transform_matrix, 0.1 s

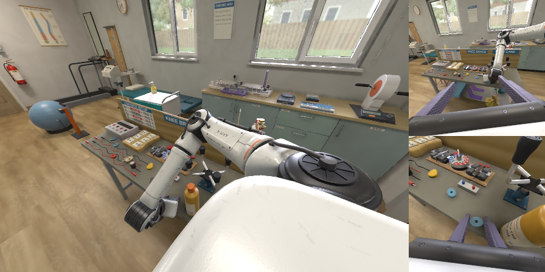R 422 -295 20, 25 -60 -77, -92 -38 0, 42. L 403 69 322, 30 -89 -35, -94 -34 6, 128. Base. Head -58 34. Camera 117 -75 597, 44 -70 -56, -85 -53 0
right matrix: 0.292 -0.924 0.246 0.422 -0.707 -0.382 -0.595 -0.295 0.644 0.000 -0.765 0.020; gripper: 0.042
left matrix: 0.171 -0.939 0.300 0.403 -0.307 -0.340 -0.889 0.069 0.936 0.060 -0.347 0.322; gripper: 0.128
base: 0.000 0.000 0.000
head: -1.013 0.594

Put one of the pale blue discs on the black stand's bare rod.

right matrix: 0.293 -0.924 0.246 0.422 -0.707 -0.382 -0.595 -0.295 0.644 0.000 -0.765 0.019; gripper: 0.035
head: -1.011 0.595
